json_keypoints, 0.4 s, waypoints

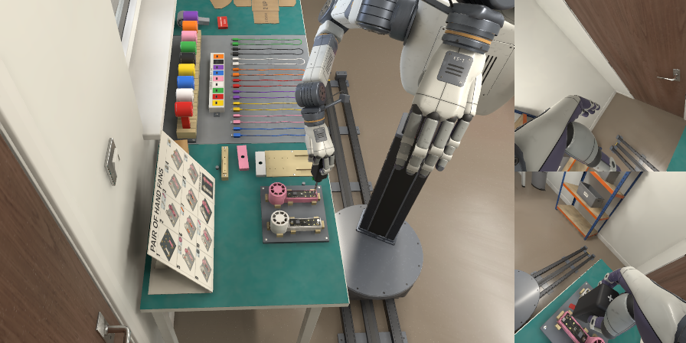R 221 -260 222, -1 1 -100, 75 66 0, 36, tips 14 20 124, 23 70 125, 7 71 125, -10 44 55, -22 42 51. L 597 -67 831, 0 0 -100, -100 0 0, 96, tips 15 12 123, 21 -106 124, 4 -106 125, -13 -107 122, -28 -104 102. Base. Camera 1110 -102 1342, -55 -23 -80, -41 91 2
{"right": {"points": [222.9, -261.7, 341.8, 200.4, -278.6, 221.8, 242.1, -241.6, 221.8], "thumb": [14.2, 19.7, 124.1], "index": [22.6, 70.0, 124.9], "middle": [7.0, 70.9, 124.6], "ring": [-9.8, 43.6, 55.4], "little": [-22.0, 41.6, 50.6]}, "left": {"points": [596.7, -67.2, 950.8, 538.7, -67.3, 830.8, 654.7, -67.3, 830.8], "thumb": [15.0, 12.0, 123.1], "index": [21.1, -105.7, 124.2], "middle": [4.0, -106.2, 125.3], "ring": [-12.6, -106.9, 121.5], "little": [-28.2, -104.4, 102.2]}, "base": [0.0, 0.0, 0.000]}

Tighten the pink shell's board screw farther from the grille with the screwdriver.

{"right": {"points": [221.6, -263.0, 335.0, 204.5, -274.6, 215.1, 234.6, -247.8, 214.9], "thumb": [18.8, 55.4, 112.1], "index": [21.3, 53.4, 120.4], "middle": [5.9, 53.5, 118.2], "ring": [-9.9, 43.6, 55.3], "little": [-21.7, 41.6, 50.6]}, "left": {"points": [597.3, -68.0, 950.7, 539.3, -68.0, 830.7, 655.3, -68.0, 830.7]}, "base": [-0.1, -0.1, 0.000]}
